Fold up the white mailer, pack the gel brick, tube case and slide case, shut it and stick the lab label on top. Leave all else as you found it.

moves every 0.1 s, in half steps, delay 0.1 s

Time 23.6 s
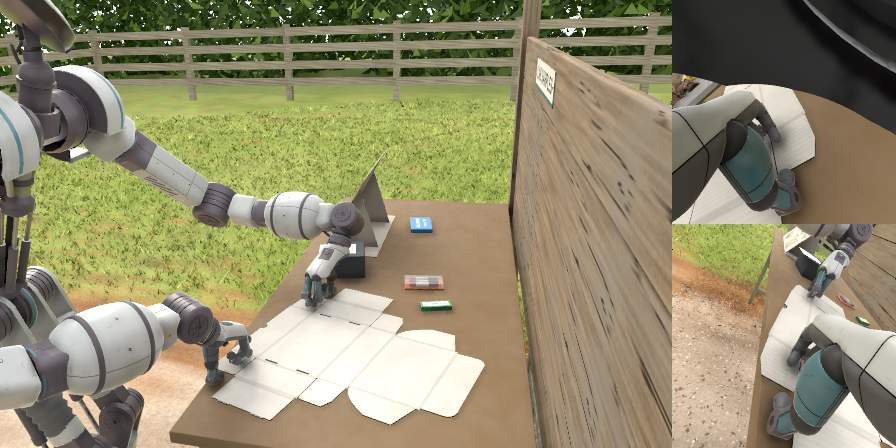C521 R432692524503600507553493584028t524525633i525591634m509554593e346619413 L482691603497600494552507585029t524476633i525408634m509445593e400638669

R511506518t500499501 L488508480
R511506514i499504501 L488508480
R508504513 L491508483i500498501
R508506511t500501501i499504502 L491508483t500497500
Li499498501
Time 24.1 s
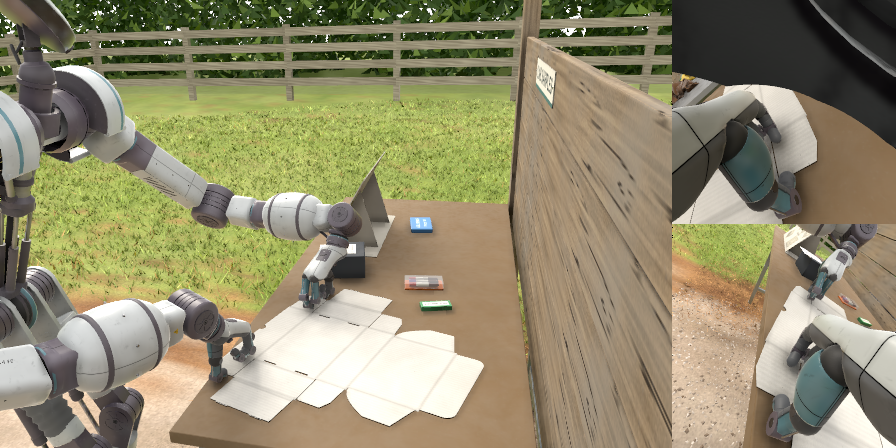C521 R434692527503600506553494585031t524522633i525592634m509554593e349621415 L480690601497600495552506585032t524479634i525408635m509445593e399638669

Rt500503500 Lt500494498i500499500
Rt500504499 Li500501500
Rt500505499 Lt500493497i500501499
R505506507 L494508487t500492497
R505494507t499506498i500501500 L494498489
R506480509 L494484491t501491496
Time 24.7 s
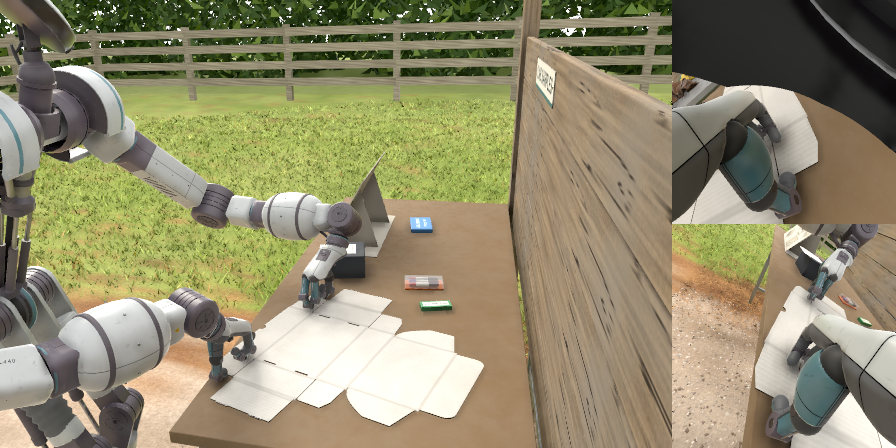C521 R434691527502600505553494585032t525522635i524593636m509554593e349621415 L480690601497600495552506585032t524479635i524408635m509445593e399638669

R508464513502500498500t499505499i500499500 L494468489
R511450518t499507498i500495499m500500498 L491454483t500491495
R514448524t499510497i501492498m500499496 L483454474t499491495
R518452532t499513496i501491498 L480458467t499491495
R523458539t500505496i500503500m500500502 L477466459498500502500
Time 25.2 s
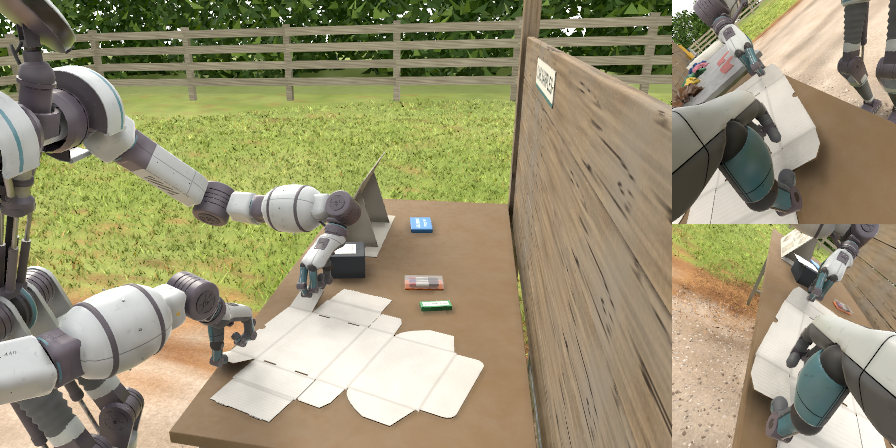C521 R435681529503600505553494584030t524520636i525588634m509554590e351620414 L479680599497600495552506585029t525475632i524408635m509445593e400637671

R528466544i499506501 L474474456
R530478548t501504497 L474482454
R528486544t500503499 L477488457t499499502
R519496529 L485496472t499501504
Lt499503504
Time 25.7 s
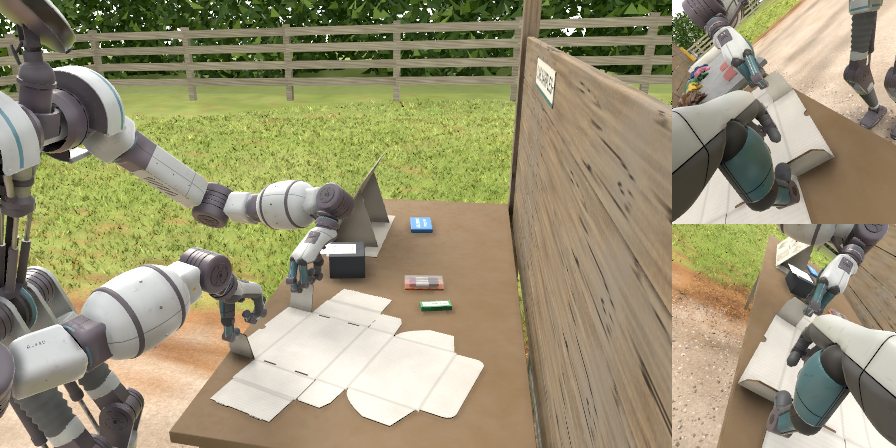C521 R441673538503600505553494585026t524527630i525592635m509554593e360623420 L473672590497600494552506585022t524469628i524408635m509445593e400638669

Rt500499502 Lt499505505
Rt500498503 Lt499505505
R502506500t500497503 Lt499506505
Rt500497504 Lt499505504
Rt500497504 Lt499505504
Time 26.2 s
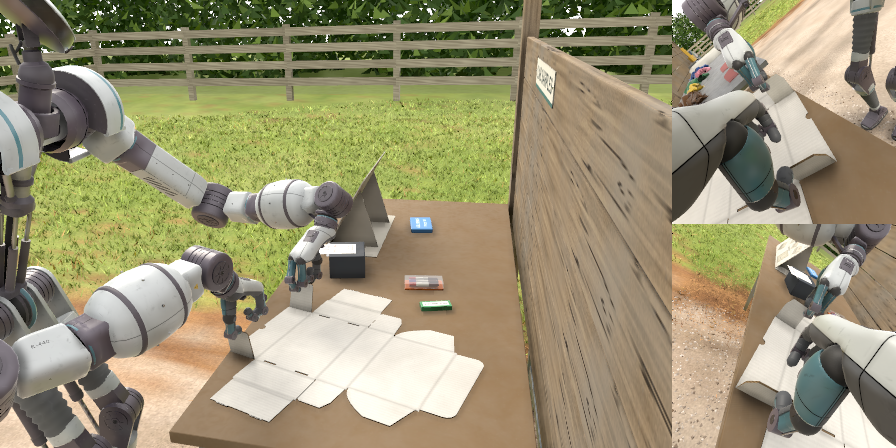C521 R441673539503600506553494585026t524526631i525592635m509554593e361623421 L472671589497600494552506585026t524473632i524408635m509445593e400638669

Rt500497504
Lt499504503
R504510499t500497503 L502514498
R502502498t500497503 L500506500
R497496494 L503500506
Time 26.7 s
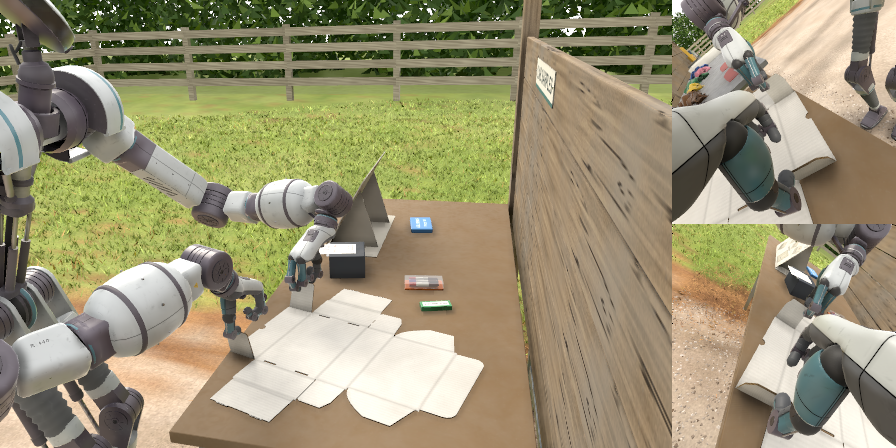C521 R441672539503600505553494585029t524524633i525592635m509554593e361623421 L472671589498600495552506585030t524477634i524408635m509445593e400638669

R483504470 L517506530t499501502
R466520445 L534522555t499500501
R458544430t500501498 L540544568t501498499
R459562438t500502498 L535562561t501498498
R478566467 L518566535t501498498
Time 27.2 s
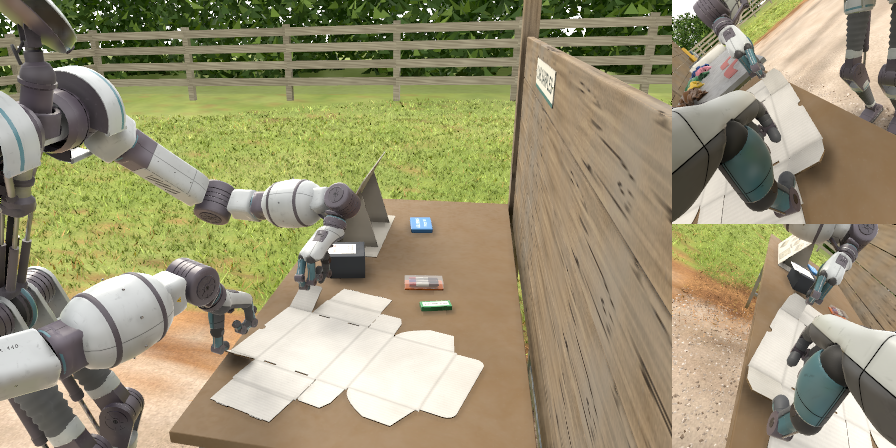C521 R435677528504600506553493584030t524523635i525592635m509554593e352619414 L479677600496600493552508585031t523477635i524408635m509445593e400636671

R499556496 L503556506
R517534526 L485534474
R525512540 L477512459
R526492548 L470494452
R526482546e543518529 L470484454
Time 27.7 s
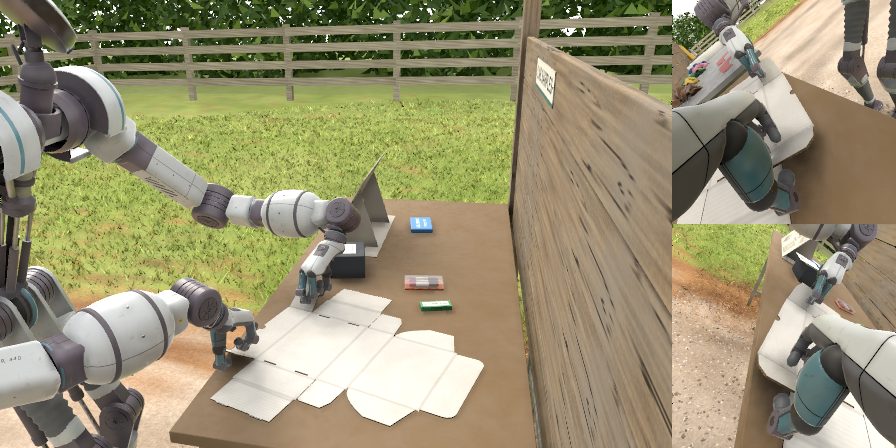C521 R436686531503600506553493585029t524524634i525592635m509554593e350622416 L478685597496600494552507585029t524476634i524408635m509445593e399639670

R525476542e541512527 L473478458
R523474539e537512524 L477474461
R514482520500496500500 L479482471498496500500
R504494497500492500500t500500499 L479494481498494502500
R500500474500488500500 L471500487500488502500t500499499
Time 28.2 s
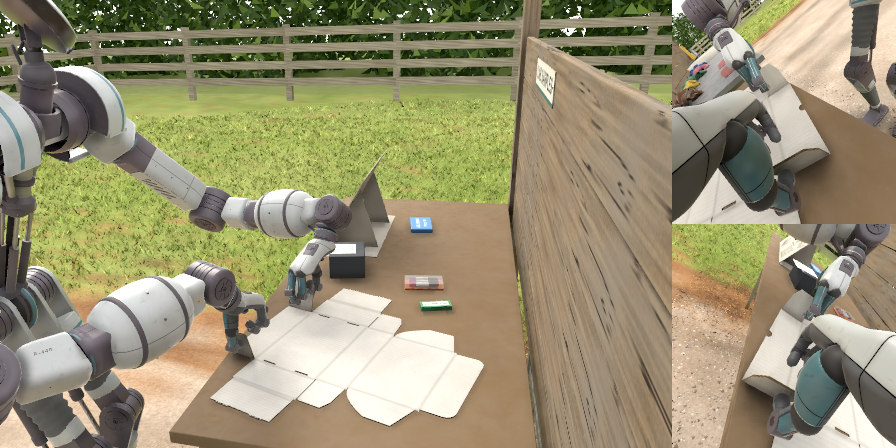C521 R441681539503600506552494585029t524524634i524592635m509554593e360626422 L471681588497600494551507586029t524476634i524408635m509445593e397641668

R498500462500482500500 L462500482500480500500
R498502452500474500500t500501500 L451502474500474500500
R499500447500470500500 L446500471498470500500
R500502443500470502500 L441500465498470500500t501500500
R503502445500470502500 L441502463500470500500
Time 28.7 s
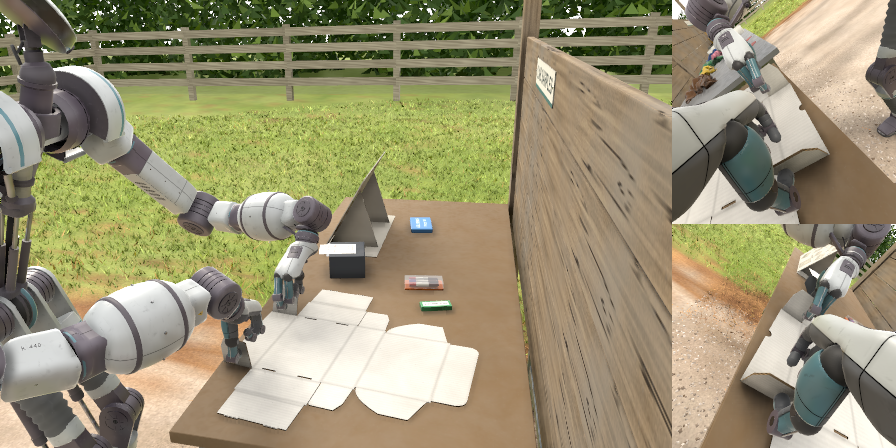C521 R441681528503600506534493594028t524524633i524592635m509554593e359618416 L460680582497600493533507594029t524475633i524408635m509445593e387645672

R503502449500472502500 L447500464500472500500
R505500457500474502500 L456500469498476500500
R505500469500480500500 L468500477498482500500
R503502481500488500500 L479500483500488500500
R501502492498494502500 L490500491500494500500
